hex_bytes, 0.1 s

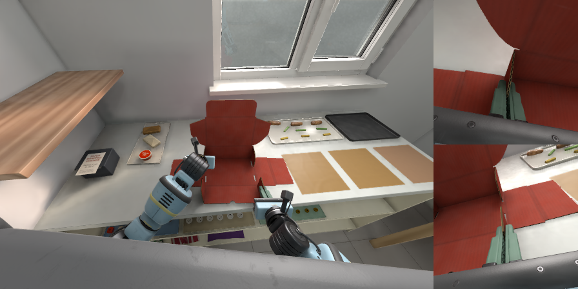R 179 527 264, -1 44 90, 100 1 1, 2. L -58 530 420, 5 70 71, 100 -2 -6, 2. Base. Head 5 46. Camera 585, 0 72 69, 100 0 0

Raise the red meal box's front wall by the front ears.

83980181180871F810FFF8088037D37FE85B806FD0800800800800800
